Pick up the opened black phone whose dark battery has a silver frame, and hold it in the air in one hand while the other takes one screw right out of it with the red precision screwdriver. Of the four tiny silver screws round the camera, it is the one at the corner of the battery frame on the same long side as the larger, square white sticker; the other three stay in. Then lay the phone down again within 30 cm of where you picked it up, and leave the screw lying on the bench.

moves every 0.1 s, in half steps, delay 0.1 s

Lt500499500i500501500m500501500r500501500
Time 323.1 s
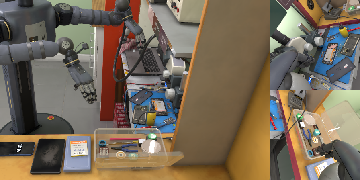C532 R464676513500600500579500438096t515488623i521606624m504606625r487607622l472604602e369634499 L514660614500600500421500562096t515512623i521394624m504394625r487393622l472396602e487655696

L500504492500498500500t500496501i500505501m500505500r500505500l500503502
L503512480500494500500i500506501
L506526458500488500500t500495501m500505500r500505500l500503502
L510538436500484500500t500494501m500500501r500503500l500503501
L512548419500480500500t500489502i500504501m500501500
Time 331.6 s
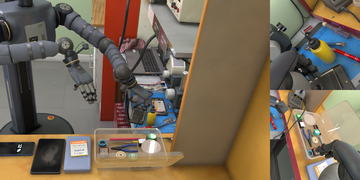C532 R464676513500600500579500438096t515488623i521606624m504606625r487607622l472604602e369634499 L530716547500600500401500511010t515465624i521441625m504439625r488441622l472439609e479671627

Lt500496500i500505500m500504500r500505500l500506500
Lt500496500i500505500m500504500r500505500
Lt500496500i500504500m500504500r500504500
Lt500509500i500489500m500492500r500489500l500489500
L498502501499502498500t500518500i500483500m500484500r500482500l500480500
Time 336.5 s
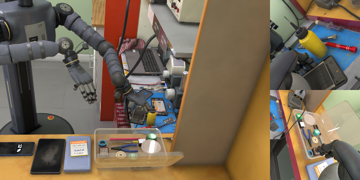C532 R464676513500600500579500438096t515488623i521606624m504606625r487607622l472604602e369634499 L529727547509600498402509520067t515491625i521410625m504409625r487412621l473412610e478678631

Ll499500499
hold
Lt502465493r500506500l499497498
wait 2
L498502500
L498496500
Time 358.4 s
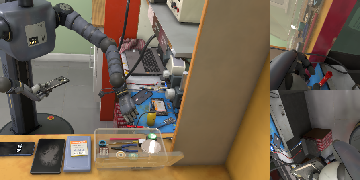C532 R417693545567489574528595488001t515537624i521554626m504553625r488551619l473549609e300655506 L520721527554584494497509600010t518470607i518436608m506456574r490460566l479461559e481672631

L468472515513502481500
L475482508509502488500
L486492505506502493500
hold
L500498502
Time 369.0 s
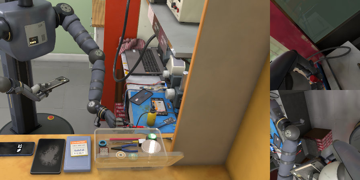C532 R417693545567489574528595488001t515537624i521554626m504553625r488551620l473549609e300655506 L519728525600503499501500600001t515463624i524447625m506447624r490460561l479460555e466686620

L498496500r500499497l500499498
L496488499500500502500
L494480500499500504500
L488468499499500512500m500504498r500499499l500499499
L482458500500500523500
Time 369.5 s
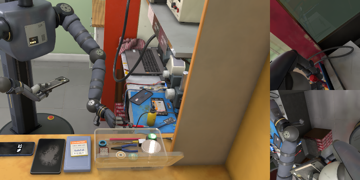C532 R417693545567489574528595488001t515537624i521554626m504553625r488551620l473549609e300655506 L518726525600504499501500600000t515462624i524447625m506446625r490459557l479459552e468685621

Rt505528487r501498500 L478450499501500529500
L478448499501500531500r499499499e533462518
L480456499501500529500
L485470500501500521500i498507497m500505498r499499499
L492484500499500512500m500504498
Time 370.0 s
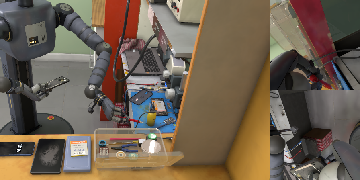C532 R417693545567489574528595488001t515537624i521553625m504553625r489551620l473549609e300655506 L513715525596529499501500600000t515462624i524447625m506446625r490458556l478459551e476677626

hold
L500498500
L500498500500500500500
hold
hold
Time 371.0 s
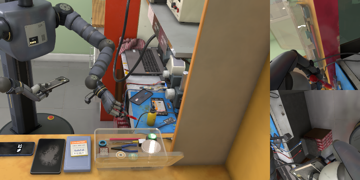C532 R417693545567489574528595488001t515537624i521553625m504553625r489551620l473549609e300655506 L509708526589545499502500600000t515462624i524447625m506446625r490458556l478458551e480672629

L470424530501500552500t502487495i497508497e528448528
L466422529501502552500t502485494i497509496m500506497
L460424527504504550500i497510496m500507496
L450428527507508547500i498509496
L440430524507514545500i498509497
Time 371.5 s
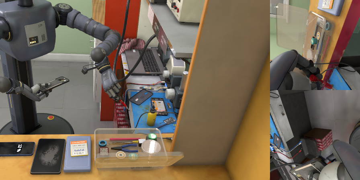C532 R417693545567489574528595488001t515537624i521553625m504553625r489551620l473549609e300655506 L499690534560580498504500600000t515461624i524446625m506446625r490458556l478458551e487660637

L435434523506518543500
Rr500497499 L433436522506518543500
L430438524508518543500
L431438522508520541500
L429444521507522537500
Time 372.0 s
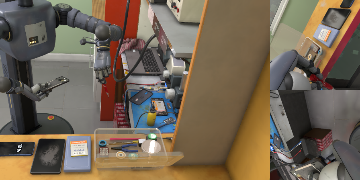C532 R417693545567489574528595488001t515537624i521554625m504553625r489551620l473549609e300655506 L480672540524597497520499598000t516461624i525446626m507446625r490458556l478458551e488654638

L424450522507526531500
L416458522507530520500e494488482
L410466523506536510500e493488480
L408472522501538504500t501487496i497508497m499506497e491490477
L410476523500538502500t501486495m499507497
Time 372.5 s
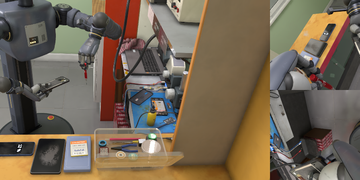C532 R417693545567489574528595488001t515537624i521554625m504553625r489551620l473549609e300655506 L458660547501600500545500589000t516461624i525446626m507446625r490458556l478458551e487651633

L416484522502536500500t501485494i497509496
L425492520502532500500t501487495i498508497m499506497
L438500518500524500500t501489496i498507497m499505497
L451508515500518502500t501490497m500505498
L467510510500512502500
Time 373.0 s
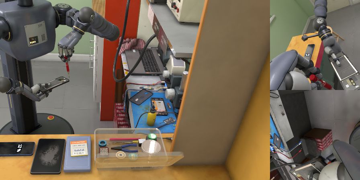C532 R417693545567489574528595488001t515537624i521554625m504553625r489551620l473549609e300654506 L436656552501600500570500571000t515461624i524446626m506447625r490458556l478458551e484650627

L480508505500506500500m500504498
L491504502
L498500501
Rr500496498
hold
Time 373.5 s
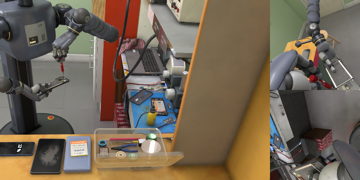C532 R417693545567489574528595488001t515537624i521554625m504553625r489551620l473549609e300654506 L431658553501600500574500567000t515462624i524446626m506446625r490458556l478458551e483652626

L501500502
R504500507502498500500 L504500507500502502500
R513500516 L511502515500506502500
R522500526505500503500 L522504526498508501500
R531500534507500504500 L532504537497510503500
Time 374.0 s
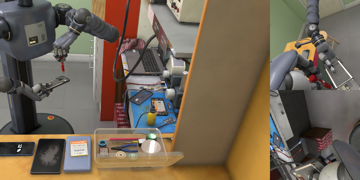C532 R418693547566489574528595489001t515537624i521554625m504553625r488550620l473549609e302656505 L432658555500600499576501566000t515462624i524446626m506446625r490458556l478458551e484653627

R537502542507500504500 L539506543497512505500
R540502545507500504500 L540506545495514505500
R538502545509500504500 L538506545495514503500
R535502540507500504500 L535504542497512503500
R526502529505500503500 L525504531500508502500
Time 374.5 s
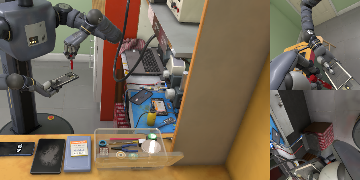C532 R428694558567486573525597496001t515537624i521554625m504552625r488550620l473549609e313665502 L442660566496600495582506556000t515462624i524446626m506446625r490458556l478458551e488659639

R516500518 L516502518500506502500
R506500508502500500500 L506500508
R500500502502500500500
Lt500489496i499506498
hold
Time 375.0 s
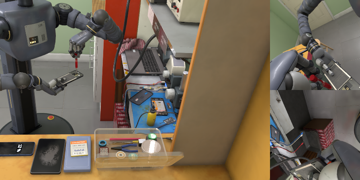C532 R432694562567485573523597499001t515537624i521554625m504552625r488550620l473549609e319669501 L446660570494600495585508552000t515462624i524446626m506446625r490458556l478458551e489661643

L500500502500504500500
L497500503499522498500
R500498500 L497502503497546495500
L498502501499574498500e489474452
L498504500502596499500e492438451
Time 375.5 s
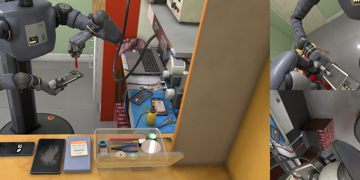C532 R432694562567485573523597499001t515537624i521554625m504552625r488550620l473549609e319669501 L446661571495600494593507537000t515461624i524446626m506446625r490458556l478458551e488661640

L500504498502604499500i498507497e487412443
Re500500500 L500502500500604498500t501487495i498508497m500506497e481406446
L500502500500596500500t501486495i497509497m500507497e474408448
Re503496497 L498502500500588500500t502485494e469386459
L498502500500586498500e452356468
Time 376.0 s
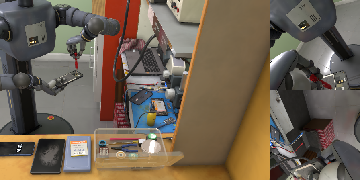C532 R432694562567485573523597499001t515537624i521554625m504552625r488550620l473549609e319669501 L446662571494600501586506449000t515461624i524446626m506446625r490458556l478458551e484640626

L500502502500584498500i498509496e432346469
L500504502502582499500e417366469
L502502500502572499500e424404473
L502502500502560500500e445442480
L502506500500536500500t501488496i498508497m500506497
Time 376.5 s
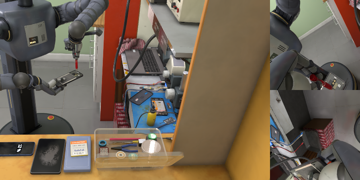C532 R432694562567485573523597499001t515537624i521554625m504552625r488550620l473549609e319668501 L446662571498600506528506404000t515461624i524446626m506446625r490458556l478458551e466605618

L502508500t501491497i498507498m500505498
hold
hold
Lm499505497
hold
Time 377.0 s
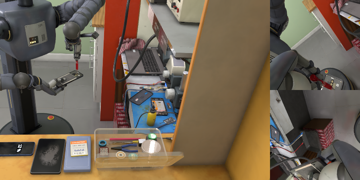C532 R432694562567485573523597499001t515537624i521554625m504552625r488550620l473549609e319668501 L446663571499600507512507401000t516461624i524446626m507446625r490458556l478458551e463603616

hold
Rt505528488m501495498r501496498 L500500500
hold
L499502498
hold
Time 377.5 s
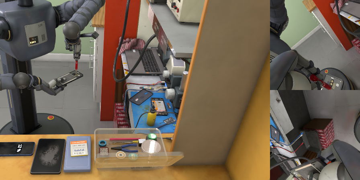C532 R432694562567485573523597499001t515537624i521553625m504553626r489550620l473549609e319668501 L446663571499600506512507401000t515461624i524446626m506447625r490458556l478458551e463603616

L500502500
hold
L500502502
L500504502
L500508500
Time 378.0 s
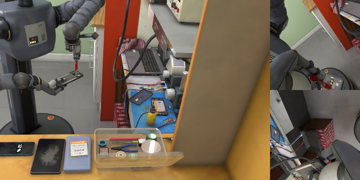C532 R432694562567485573523597499001t515537624i521553625m505552626r489550620l473549609e319668501 L446664571499600506512506401000t515461624i524446626m506447625r490458556l478458551e463603616

L500510500
L500510500t500490496m500504498
Rr500498499 L500508502
L500506502
hold
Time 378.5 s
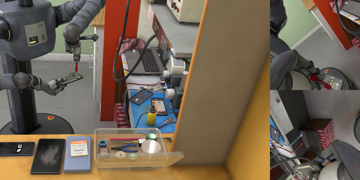C532 R432694562567485573523597499002t516536624i521553625m505552625r489549619l473549609e319668501 L446666571499600507512507401000t515461624i524446626m506447625r490458556l478458551e464604616

hold
L500494500
L500486500
L498482500
L498482500498498500500e491486504
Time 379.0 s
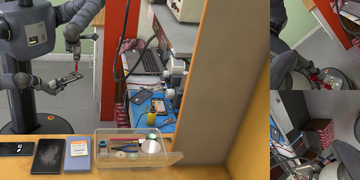C532 R432694562567485573523597499001t515536624i521553625m505552625r489550620l473549609e319668501 L446665571499600507512507401000t515461624i524446626m506446625r490458556l478458551e464604616

L500490500498486500500e495490505
L500496500500470500500e504498507
L502500500500462500500
L502502500500462500500e528520513
L500502502500476500500
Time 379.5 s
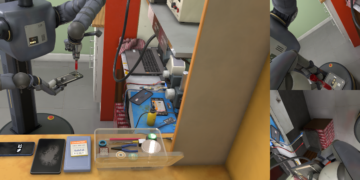C532 R432694562567485573523597499001t515536624i521553625m505552625r489550620l473549609e319668501 L446663571498600506530506405000t515461624i524446626m506446625r490458556l478458551e464603618

hold
hold
L498500500500500500500
L500500500
L503502503
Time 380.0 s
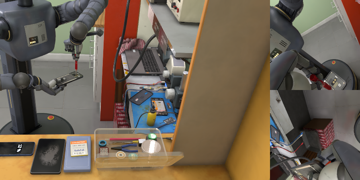C532 R432694562567485573523597499001t515536624i521553625m505552625r489550620l473549609e319668501 L446663571498600505540506409000t515461624i524446626m506446625r490458556l478458551e467605619

L503504503
L503504503
L503504503
hold
L501502502
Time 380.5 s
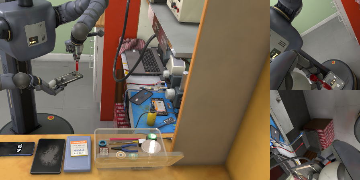C532 R432694562567485573523597499001t515536624i521553625m505552625r489550620l473549609e319668501 L447664571498600505540506409000t515461624i524446626m506446625r490458556l478458551e468606619

hold
hold
L498500500
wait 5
L500500500
Rt506529487m500496498 L500502500
L500504500
L500504502i498507497m500503499
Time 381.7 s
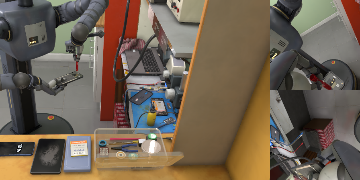C532 R432694562567485573523597499001t516536624i521553625m505552625r489550620l473549609e319668501 L447665571498600505540506409000t515461624i524446626m506446625r490458556l478458551e468606619

L500506502
L500508500t501490497i498506497m500505498
L500510500
L500508500
L500506502
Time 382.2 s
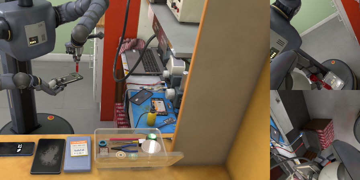C532 R432695562567485573522597499002t516536624i521553625m505552625r489549619l473549609e319668501 L447667571498600505540506409000t515462624i524446625m506446625r490458556l478458551e468607619

Lt501488496i498507497
Lt501486495i498508497m500506497
Lt502485495i498509497m500507497
L502502500500498500500
L502502500500486500500
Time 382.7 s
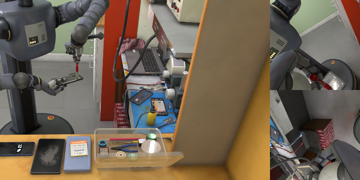C532 R432695562567486573522598499002t516536624i521554625m505552625r489549619l473549609e319668501 L447667571498600505540506409000t515461624i524446625m506446625r490458556l478458551e469607619

L502502500500470502500m499508496
L501502502500450502500e531520526
Rt504529487r500499500 L503502503501438502500e548538541
L503502503501432504500t502486494i497510496e555548551
L501502502499430504500i496511496m500503499
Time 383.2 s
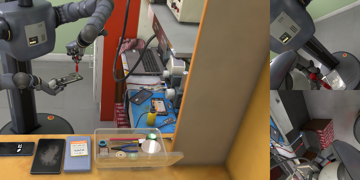C532 R432694562567485573522597499002t516536624i521554625m505552625r489549619l473549609e319668501 L447667572494600504572507431000t514459623i525446626m505450623r490458556l478458551e475612624

L501502502499428504500e544534563
L500500502501428504500e546548565
L501500502501430504500e543556566
L503502503499430504500e536550569
L501502502499430504500
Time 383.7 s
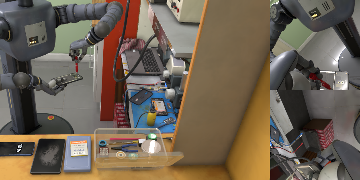C532 R432694562567485573522597499002t516536624i521554625m505552625r489549620l473549609e319668501 L447667572490600499599510489000t514458623i524445626m505451623r490458556l478458551e487623641

L500500502501430504500
L500500502501430504500
L501502502499430504500e504484575
L501502502499430506500
L501502502500432506500e490464564
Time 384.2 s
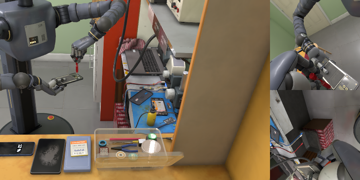C532 R432694562567485573522597499002t516536624i521554625m505552625r489549620l473549609e319668501 L448667572489599493584513552000t514458623i524445626m505450623r490458556l478458551e491624660

L500502502501432504500t503487495m501502499
L500500502501430504500
L500500502501432504500
L500500502501434504500e451404517
L498502500501442504500
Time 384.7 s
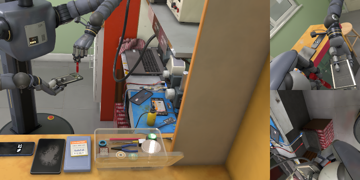C532 R432694562567485573522597499002t516536624i521554625m505552625r489549620l473549609e319668501 L448667572491599487536515592000t515458623i524445626m506451623r490458556l478458551e486611674

Rt503529487m500497499 L498502500501450502500
L500502500503456503500
L501500502503458503500e411404468
L500502502503462503500e442444475
L500502502501464502500t503488496i497513495m500501500e490490489
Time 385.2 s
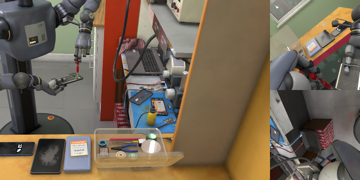C532 R432694562567485573522597499002t516536624i521554625m504553626r489549620l473549609e319668501 L448667572494599486494514599000t515458623i524445626m506451623r490458556l478458551e466583671

L502502499501464502500e522518495
L502502499501454502500e532528487
L500502498503440505500e530528470
L499500498503432505500t503487495i495514494m500503499e508508451
L498500500503430503500
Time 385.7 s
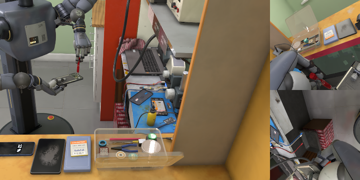C532 R432694562567486573522598499002t516536624i521554625m504553626r489549620l473549609e319668501 L448667572497599485452512587000t515458623i525445626m506450624r490458556l478458551e468585667

L498502500503428503500
L498502500503428505500e449470425
L498502500503430505500
L498502500505430505500e468496428
L496502499505428505500e481508429
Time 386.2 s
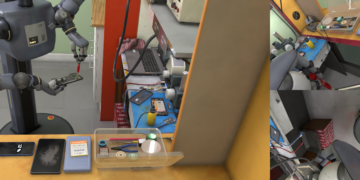C532 R432694562567485573522597499002t516536624i521554625m504553626r489549620l473549609e319668501 L448667572503599487409508541000t515458623i524445626m506451624r489458556l478458551e458578650

L498502500505428505500
L498502500505430505500
L496502501505430505500m500501499
L496502501505430505500
L496502499504430507500
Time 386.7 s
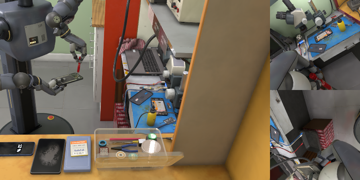C532 R432694562567485573522597499002t516536624i521554625m504553626r489549620l473549609e319668501 L448667572505600493403504477000t515458623i524445626m505451624r489458556l478458551e451580634

L496504499504430507500e514538452
L496504501504430507500e536552455
L496504501504430507500e543558461
L498504501504430507500e516538467
L496502501505440505500e475500477
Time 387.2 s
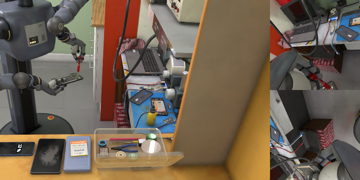C532 R432695562567485573522597499002t516536624i521554625m504553626r489549620l473549609e319668501 L448667572504600498436501423000t515458623i524445626m505450623r489458556l478458551e455589622

L494500500503454505500e452478484
L494500500501472504500e464482489
hold
Lm501501500
hold
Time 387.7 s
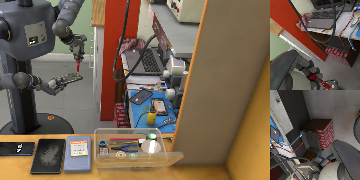C532 R432694562567485573522597499002t516536624i521554625m504553626r489549620l473549609e319668501 L448667572502600500461501408000t515458623i524445626m505450623r489458556l478458551e448587619

hold
hold
L498496500
L498490500
L498486500
